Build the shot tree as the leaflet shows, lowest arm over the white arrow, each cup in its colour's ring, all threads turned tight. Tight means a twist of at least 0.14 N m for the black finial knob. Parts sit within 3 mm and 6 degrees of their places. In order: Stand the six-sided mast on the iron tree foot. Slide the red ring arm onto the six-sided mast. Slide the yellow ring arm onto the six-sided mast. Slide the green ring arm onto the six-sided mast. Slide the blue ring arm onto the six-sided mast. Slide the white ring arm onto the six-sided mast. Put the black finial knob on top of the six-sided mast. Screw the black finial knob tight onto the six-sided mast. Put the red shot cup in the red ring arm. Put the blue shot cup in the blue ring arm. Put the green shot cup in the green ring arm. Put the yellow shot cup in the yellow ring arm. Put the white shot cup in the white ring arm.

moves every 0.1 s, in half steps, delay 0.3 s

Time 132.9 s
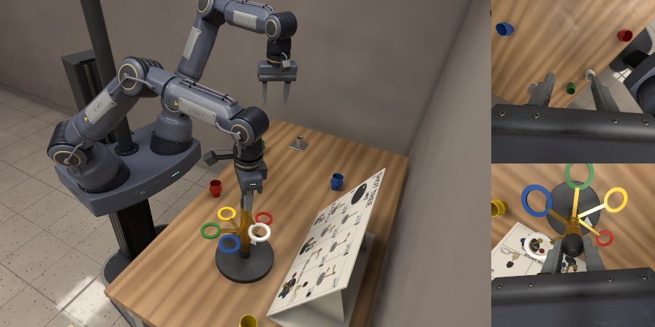C538 R506645400500600500476500597028e439577440 L527615482500600500400500493054e476558542

R496498500500492500500
hold
hold
hold
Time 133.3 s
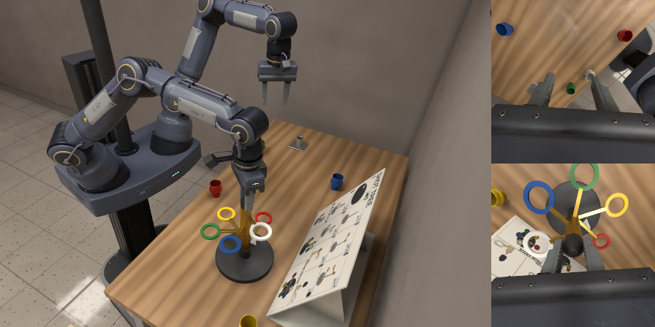C538 R506645400500600500465500594028e439577439 L527615482500600500400500493054e476558542

R498498500498498500525
hold
R496498500500500500500
hold
hold
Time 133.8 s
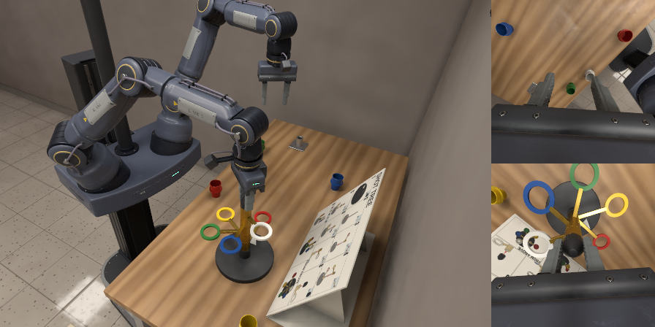C538 R506645400500600500464500593028e439577440 L527615482500600500400500493054e476558542

hold
hold
hold
R498492500 L490506498500500500510
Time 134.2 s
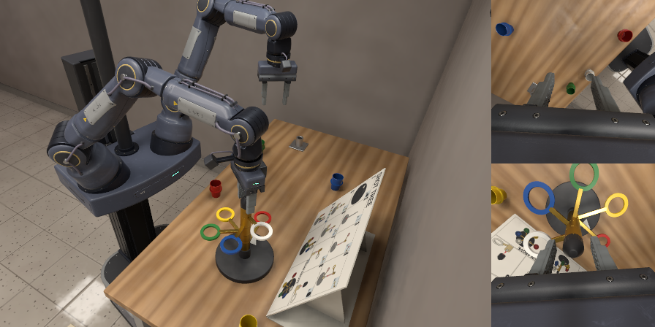C538 R506645400500600500464500593053e439577439 L527615482500600500400500493054e476558542

R498482500 L482518497
R492468498 L468536491
R482454495500496500500 L452554487500502500500
R464448487500490500500 L437568484
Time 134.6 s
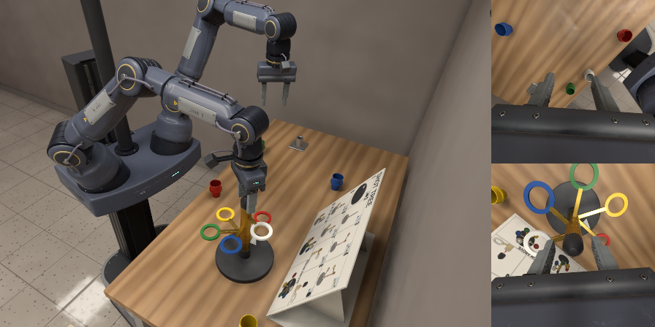C538 R506643400500600500464500593053e439577439 L526616482500600500400500493061e475558542

R439452478500484500500 L431578482500502500500
R419460470500480500500 L429580480500502500500
R403466465500474500500 L429582478
R395470463500472500500 L431580480498504500500
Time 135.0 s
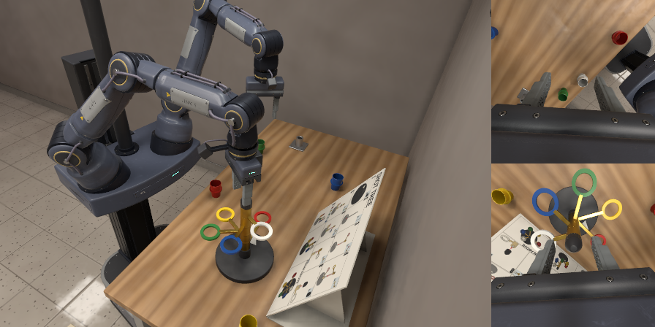C538 R500634397500600500458500591053e433571439 L515630479500600500400500494064e472557543

R393472461500472500500 L431582480e530510491
R391472461500472500500 L429584480500502500500
R391470461500472500500 L429582480500502500500
R391470461500472500500 L429582480
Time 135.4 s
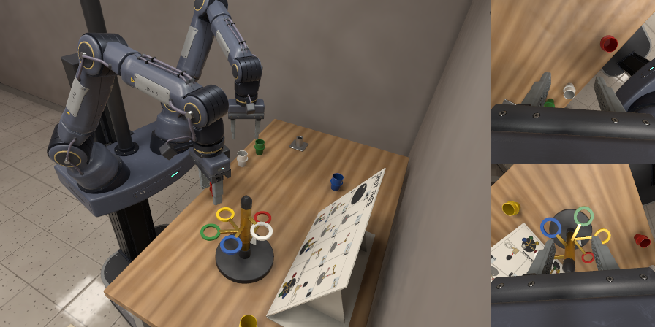C538 R477627388500600500440500580053e417560437 L500650474500600500400500496064e475557541

R395472461500472502500 L431580482500502500500
R393472461500472502500 L437582484500502500500
R393472461500472502500 L448580486
R395472463500472500500e424490488 L462570491498502500500
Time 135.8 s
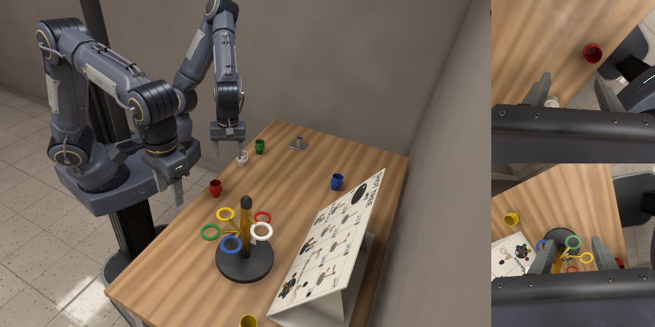C538 R458622381501600500426500568053e399553433 L487665470500600500400500497064e486562534

R399472465500474500500 L476554495
R417476472500478502500 L490532500
R437484480500484502500
R464490489500490502500 L500502502
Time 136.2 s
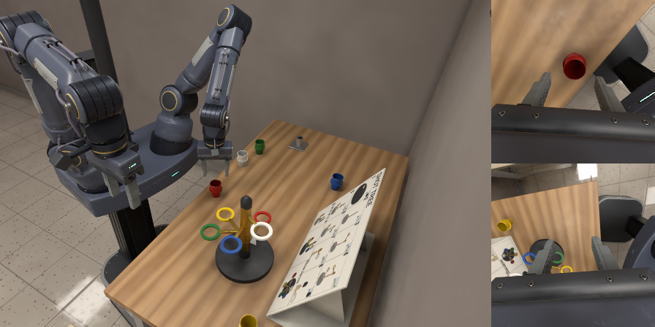C538 R437617373501600500414501552053e382551429 L479680467500600500400500498064e495567522

hold
R496498500
hold
hold
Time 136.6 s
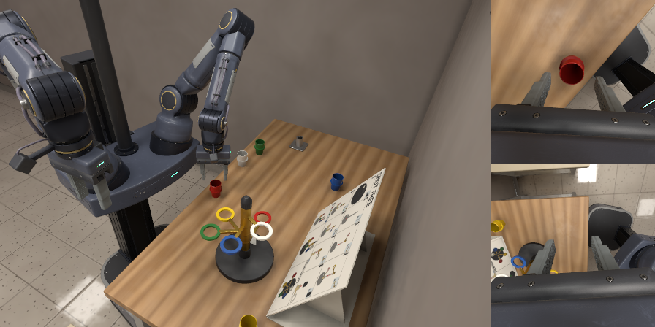C538 R428614369500600500410500544053e376551428 L479682467500600500400500498064e496568520

hold
hold
R502498504
L500498502
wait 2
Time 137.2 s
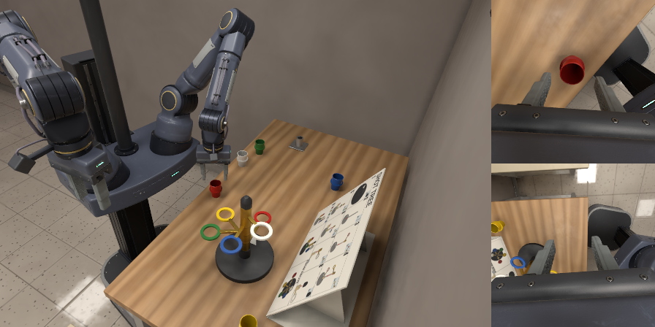C538 R428614369500600500411499545053e377551428 L479682467500600500400500498064e496568520

hold
R498500502 L498514500e514512490
L500528500e521520479
L500540502e523524469
L500542502500502498500e521524465
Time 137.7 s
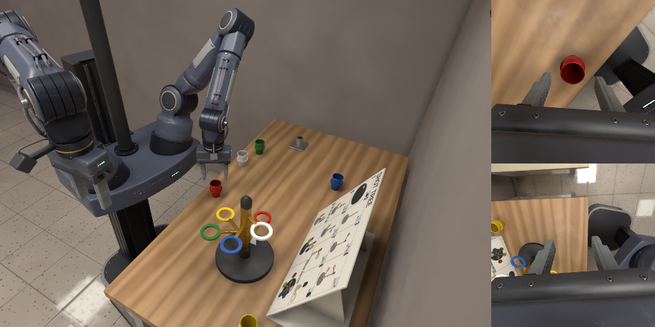C538 R428614369500600500411499545053e377551428 L479682467500600500400500498064e497568520

L498536502
L498524500500500500500
hold
L500502502
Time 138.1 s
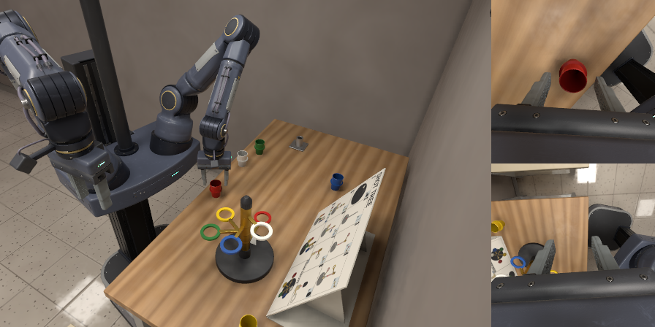C538 R428615369500600500411500545053e377551428 L480690467500600500400500499064e502573514

L498500502
L498500502500500500492
hold
hold
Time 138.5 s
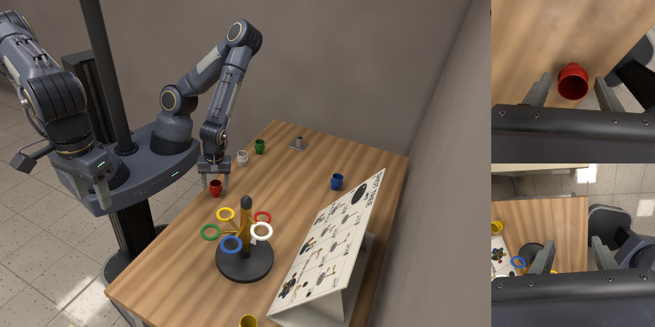C538 R428615369500600500411500545053e377551428 L480692467500600500400500499064e502574513

hold
hold
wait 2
L498498502500500500492
hold
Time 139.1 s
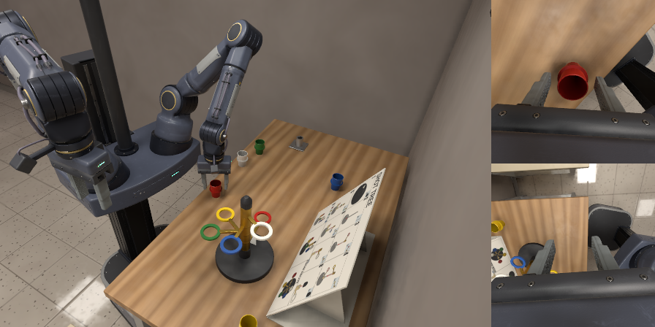C538 R428615369500600500411499545053e377551428 L479692467500600500400500499056e502574513

L500500500500500500492
L500500500
L500500502500500500492
hold
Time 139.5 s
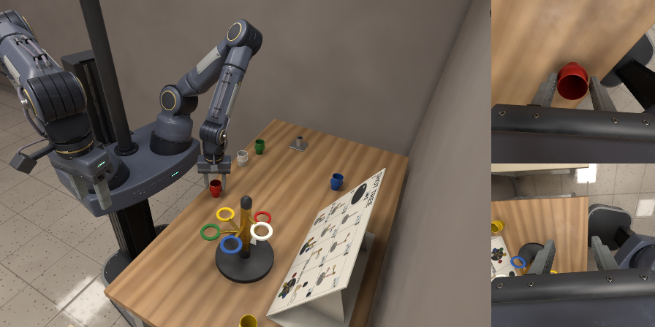C538 R428615369500600500411499545053e377551428 L479692467500600500400500499040e502574513

L498500502
L498494502
L498484502500500500492
L500470500
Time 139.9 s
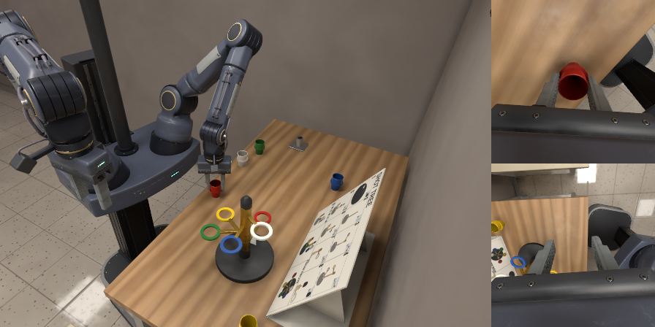C538 R428615369500600500411499545053e377551428 L480692467500600500400500499039e502574513

L498458502
L498456500
L498466502
L500478500
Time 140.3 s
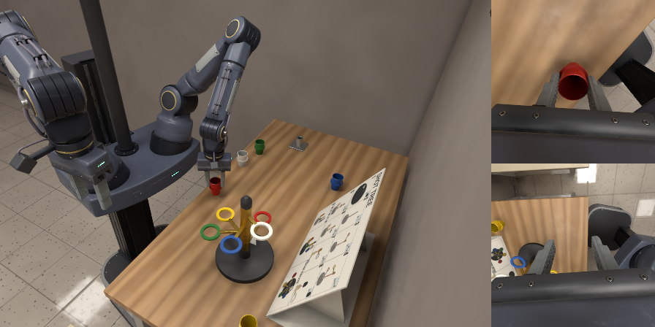C538 R428615369500600500411499545053e377551428 L480687467500600500400500499039e500571517

hold
hold
L498498502
hold
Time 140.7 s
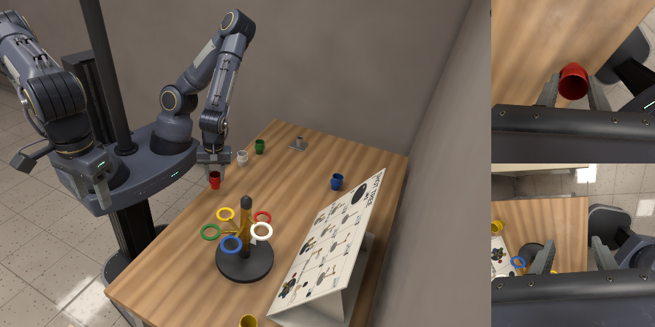C538 R428615369500600500411499545053e377551428 L479682467500600500400500499039e497568520

L504496496
L516490486
L529482471500498498500
L543476457
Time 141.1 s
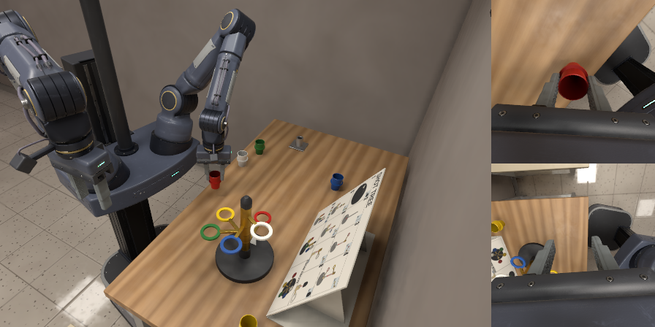C538 R428615369500600500411499545053e377551428 L480681467500600500400500499039e497568520

L554474444500498500500
L564476436498496500500
L568484434e529532473
L570490432500496498500
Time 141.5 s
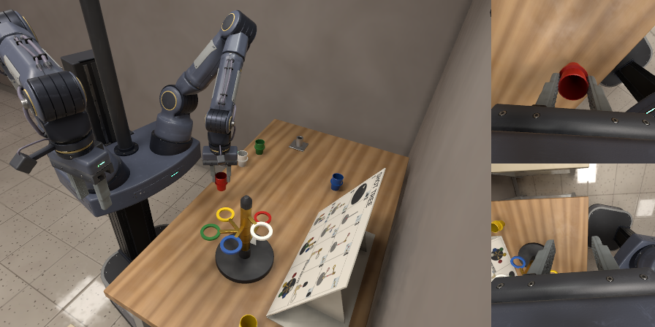C538 R428615369500600500411500545053e377551428 L488677458500600500400500497039e499570519

L570496432
L572498430500496498500
L570500430
L564500436498496498500
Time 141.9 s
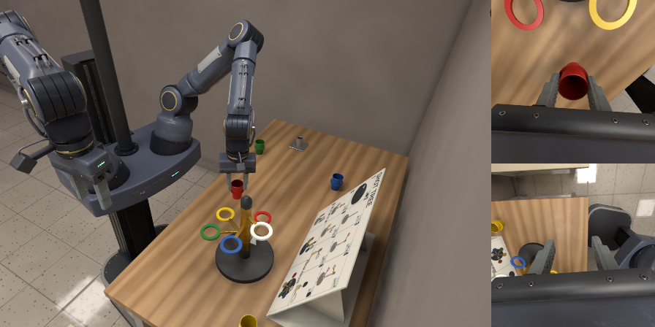C538 R428615369500600500411500545053e376551428 L503675445500600500400500495039e505577512

L552500446
L539498461e513532470
L523498477
L510498492
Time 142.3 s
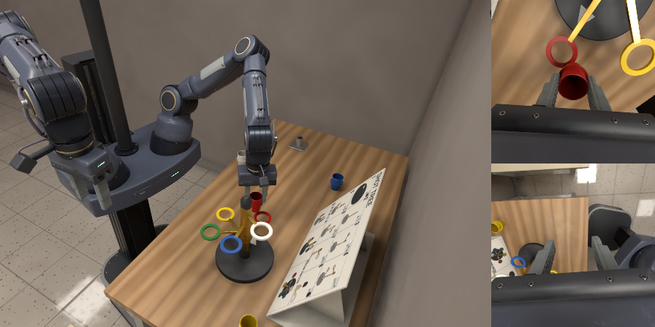C538 R428615369500600500411500545053e376551428 L517675431500600500400500492039e509585502

hold
hold
L498506500
L500516500
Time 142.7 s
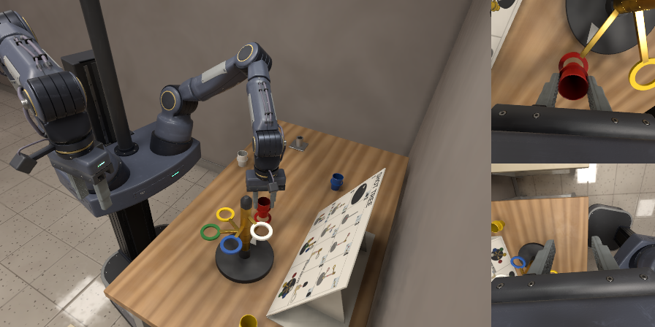C538 R428615369500600500411500545053e376551428 L520675428501600500400501492039e510587500

L500524500500498502500
L498530500
L498532502
L498534502
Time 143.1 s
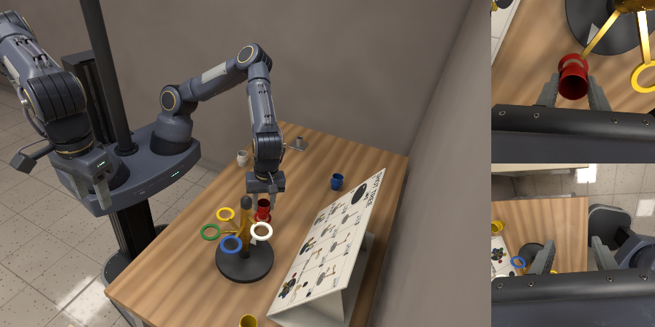C538 R428615369500600500411499545053e376551428 L520678428500600500400500492039e511589499

L500524502
L500514502
hold
hold
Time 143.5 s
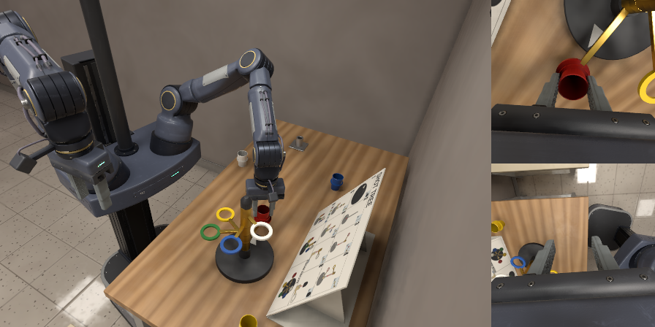C538 R428615369500600500411499545053e376551428 L520685428500600500400500491039e512592498

hold
L498500500500500500525
hold
hold
hold
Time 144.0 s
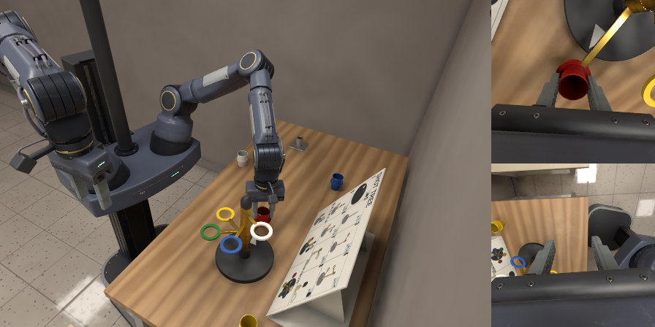C538 R428615369500600500411499545053e376551428 L520685428500600500400500491039e512592498

hold
hold
L498492502
L498480502
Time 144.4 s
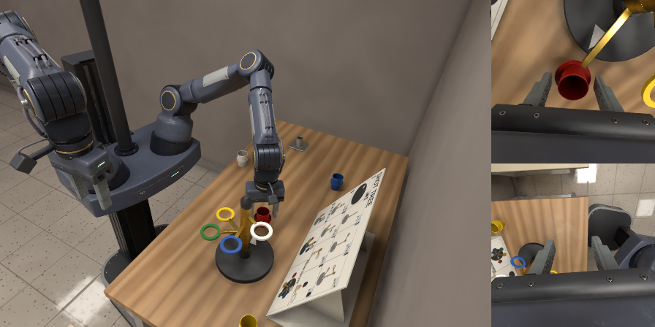C538 R428615369500600500411499545053e376551428 L520685428500600500400500491064e512592497

L504466506
L512456512498498498500
L531456523494494498500
L551468539492490500500
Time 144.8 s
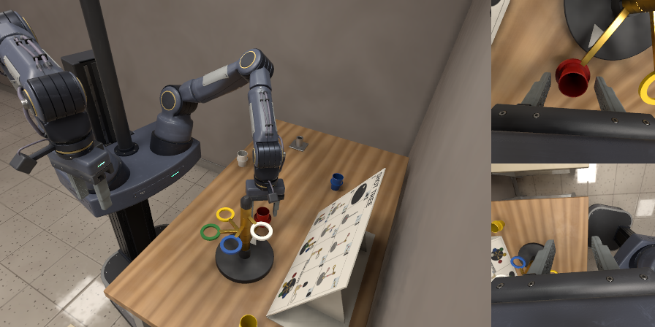C538 R428615369500600500411499545053e376551428 L520682428500600500400500492064e511590498

L576482554490486500500e516496564
L590492563486484498500e518502571
L594498567486484496500e514504570
L596498569486484496500
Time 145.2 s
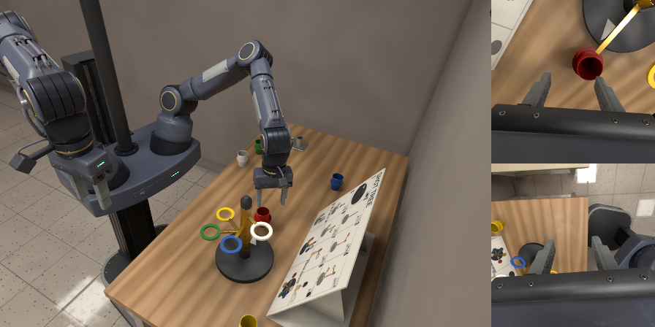C538 R428615369500600500411500545053e376551428 L531675435501600495401500485064e512587508

R498498502 L596498569486482496500
L598498569486482496500
L596500569486482494500
L596500567486482494500
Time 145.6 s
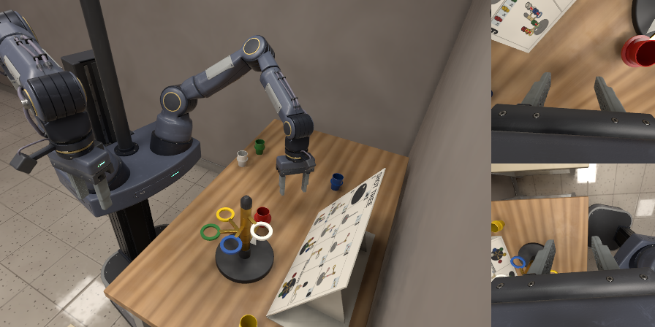C538 R428615370500600500411499545053e376551428 L550675449504599485404500473064e514588522

L596502567486482494500e513530548
L594508567486482494500
L590516565488484494500
L588520561488484492500
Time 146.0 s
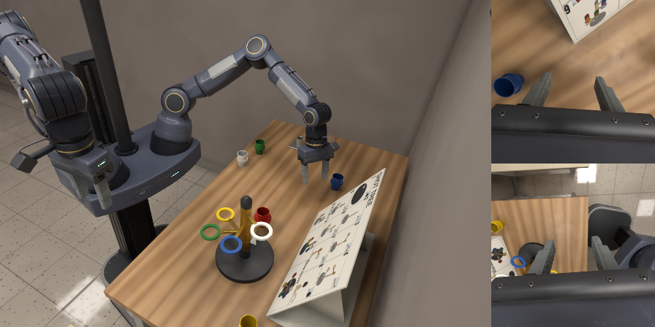C538 R428614370500600500411500545053e376551428 L573676465511596475408500460064e516592533

L571520550490486494500
L551514539494490496500
L531508523496494496500
L512502510
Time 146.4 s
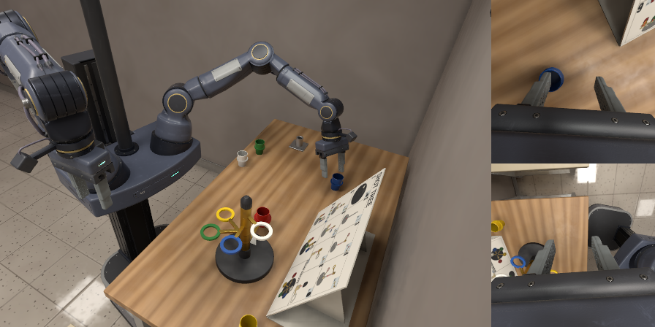C538 R428614370500600500411499545053e376551428 L588680476517594469413499451064e519600539

hold
hold
hold
hold
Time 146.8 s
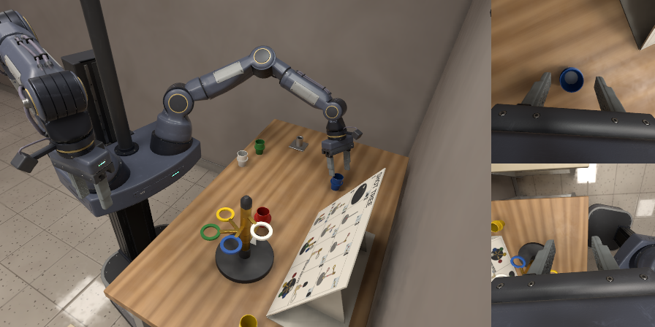C538 R428614370500600500411499545053e376551428 L593681479519593468414500449064e520602540

hold
L496496498
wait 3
L500512500
L500526500
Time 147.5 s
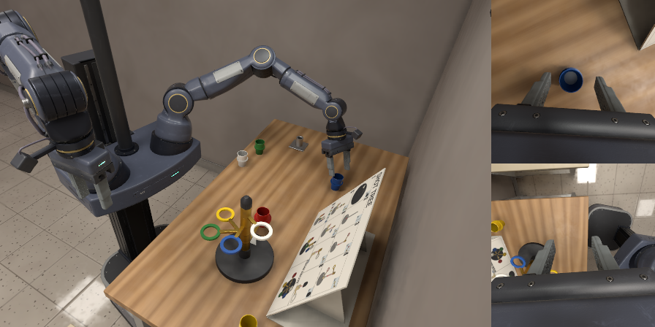C538 R428614370500600500411499545053e376551428 L592681479519593468414500449064e520602540

L500540500
L500540502
L500532502
L498522502
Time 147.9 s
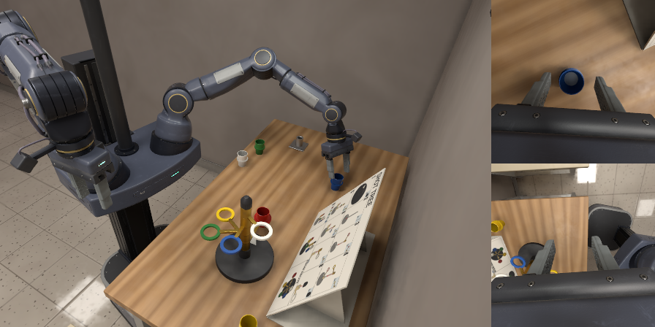C538 R428614370500600500411499545053e376551428 L593685479519593468414500449064e521605539

L498510500
hold
hold
L496498500500500500492
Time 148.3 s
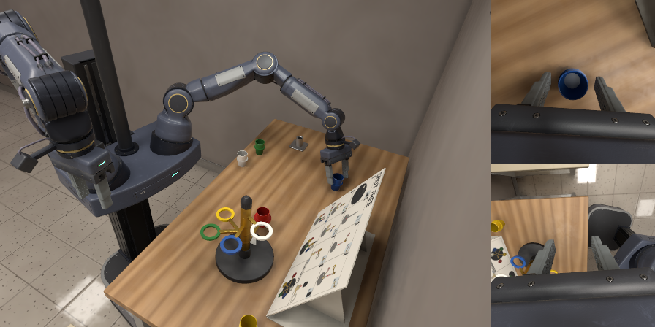C538 R428614370500600500411499545053e376551428 L593691479519593468414500449064e522607539

hold
hold
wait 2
L498498500500500500492
hold
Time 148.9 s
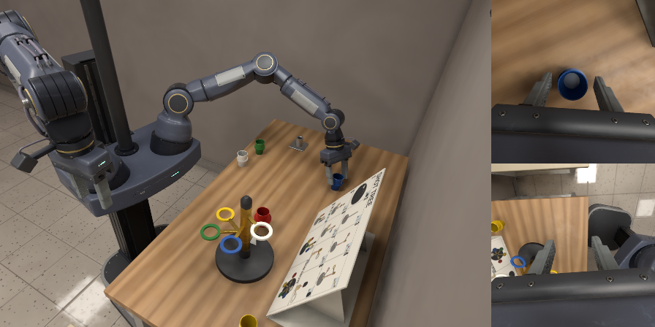C538 R428614370500600500411499545053e376551428 L593691479519593468414500449056e522607539

L498498500500500500492
hold
L498498500500500498492
hold
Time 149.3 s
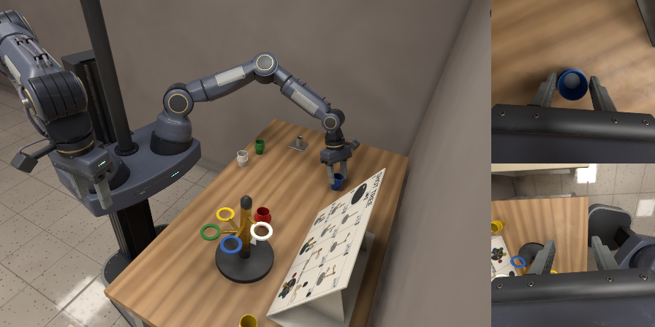C538 R428614370500600500411499545053e376551428 L593691479519593468414500449040e522607539

L498498502500500500500
L498496502
L498488500500500500492
L498476500
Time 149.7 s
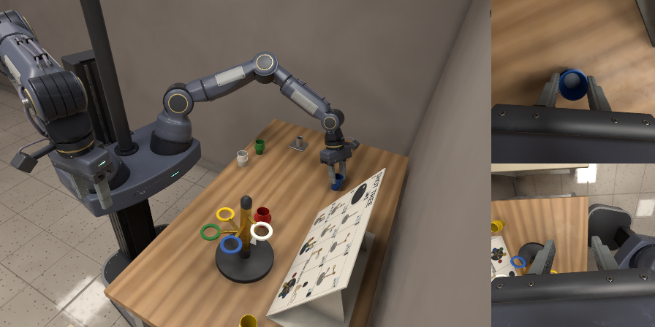C538 R428614370500600500411499545053e376551428 L593691479519593468414500449038e522607539

L498462500e494488504
L498452500e492484506
L496458500
L498468500
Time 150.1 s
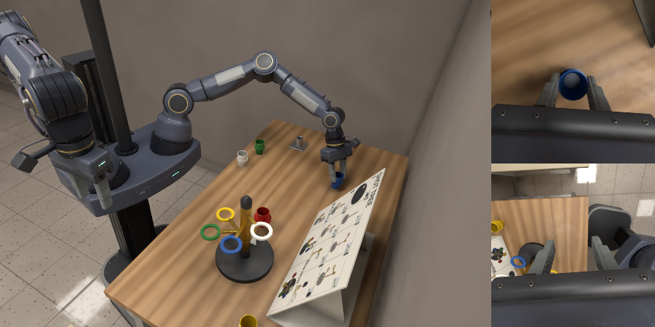C538 R428614370500600500411499545053e376551428 L593687479519593468414500449038e521605539

L498482500
hold
hold
hold
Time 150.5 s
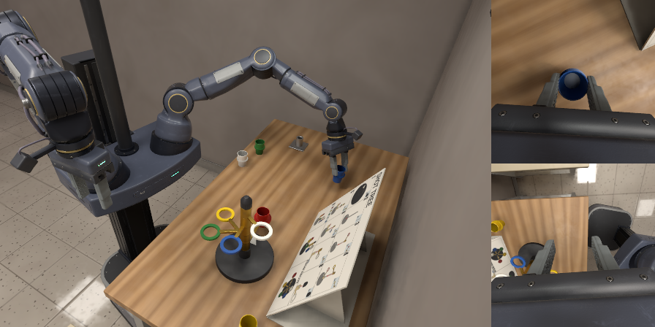C538 R428614370500600500411499545053e376551428 L593681479519593468414500449038e520603540

L488486490500498500500
L477472481500496500500
L465452467500494500500
L455438455500492500500
L444426446500490500500
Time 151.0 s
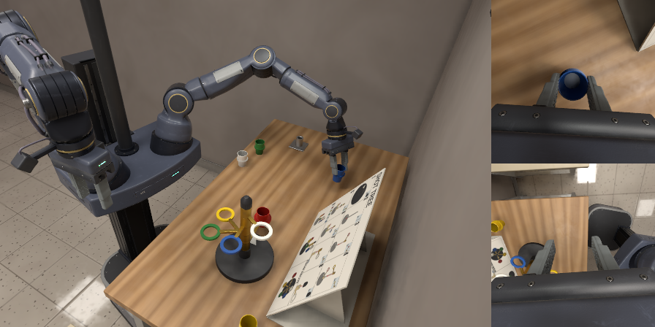C538 R429614370500600500411499545053e376551428 L591678477520593468415500448038e519600539

L440422442500488500500
L438420442500488500500
L438422442500488500500
L434432444500490500500
